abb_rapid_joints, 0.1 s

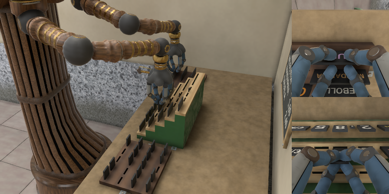R joints 40 91 -102 103 88 -78 23, 674 -160 128, -1 -1 -100, 77 64 -1, 6, tips 0 -13 177, 12 -2 177, -1 12 177, -13 1 177. L joints -36 85 107 106 -76 -75 -122, 650 373 60, 7 -1 -100, -65 76 -5, 28, tips 0 24 179, 24 0 179, 0 -24 179, -24 0 179. Torso joints 336. Base. Camera 972 -1360 880, -25 82 -51, 96 29 -1
T_ROB_R: MoveAbsJ [39.8,90.7,-102.5,102.6,87.7,-78.2,23.3], vmax, fine, tool0;
T_ROB_R: g_MoveTo 6.2;
T_ROB_R: Set_thumb [0.0,-13.4,177.2];
T_ROB_R: Set_index [12.3,-1.7,176.6];
T_ROB_R: Set_middle [-1.4,12.4,177.0];
T_ROB_R: Set_ring [-13.0,1.2,176.6];
T_ROB_L: MoveAbsJ [-36.3,84.6,106.6,106.0,-75.8,-74.8,-122.5], vmax, fine, tool0;
T_ROB_L: g_MoveTo 27.9;
T_ROB_L: Set_thumb [0.0,23.7,178.7];
T_ROB_L: Set_index [23.9,-0.1,178.6];
T_ROB_L: Set_middle [-0.2,-23.8,178.5];
T_ROB_L: Set_ring [-24.0,0.2,178.7];
Set_torso [336.4];
Set_base [0.0,0.0,0.0];

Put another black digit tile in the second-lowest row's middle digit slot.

T_ROB_R: MoveAbsJ [39.9,90.5,-102.6,102.7,87.3,-77.9,23.4], vmax, fine, tool0;
T_ROB_R: g_MoveTo 0.0;
T_ROB_R: Set_thumb [-1.0,0.5,168.9];
T_ROB_R: Set_index [-3.9,7.3,166.5];
T_ROB_R: Set_middle [4.5,-6.6,164.9];
T_ROB_R: Set_ring [5.0,-7.8,164.6];
T_ROB_L: g_MoveTo 28.2;
T_ROB_L: Set_index [24.4,-0.4,178.2];
T_ROB_L: Set_middle [-0.1,-24.2,178.2];
T_ROB_L: Set_ring [-24.5,0.4,178.0];
Set_base [0.2,-0.1,0.0];
